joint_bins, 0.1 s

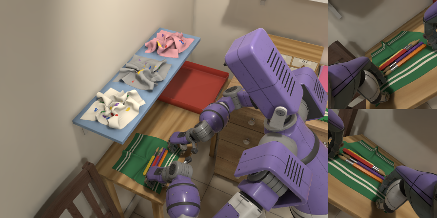R joints 82 22 -76 116 16 -97 79, 469 16 15, 4 1 -100, 100 -1 4, 20, tips 15 31 123, 21 65 125, 4 66 125, -13 64 121. L joints 69 60 -59 128 26 -74 65, 473 195 16, 3 0 -100, -100 0 -3, 24, tips 15 -27 125, 21 -65 125, 4 -67 125, -12 -63 122. Torso joints 343. Base. Camera 117 732 1168, 34 -59 -73, -89 -46 -4

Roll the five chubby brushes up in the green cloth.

128 128 128 128 128 128 128 0 127 127 129 128 128 128 128 128 128 128 127 128 128 128 128 128 128 128 128 4 128 127 128 128 128 128 128 128 128 128 128 128 128 128 128 128
